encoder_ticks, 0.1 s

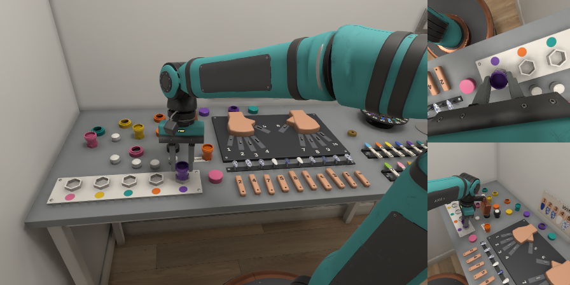R joints -49 -11 123 10 80 39, 307 336 55, -26 -3 -97, -12 99 0, 34. Camera -226 234 527, 81 3 -59, 8 -100 5
1496,1922,3444,2162,2958,2489,34

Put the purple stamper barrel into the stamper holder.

1495,1927,3458,2165,2939,2487,24
